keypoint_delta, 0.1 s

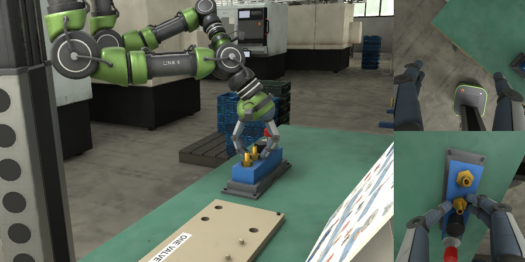R 135 316 946, -1 100 0, -97 -1 26, 26, tips 0 -22 145, 12 21 146, -12 21 146. L 121 178 1344, 37 93 7, 9 4 -100, 126, tips 0 75 145, 12 -74 147, -12 -74 147. Base. Camera 397, -1 26 97, 100 3 0

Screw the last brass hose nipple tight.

R500500500509499510497501488t500499500i500501500m500501500 L500500500501500500501500500 B500500500
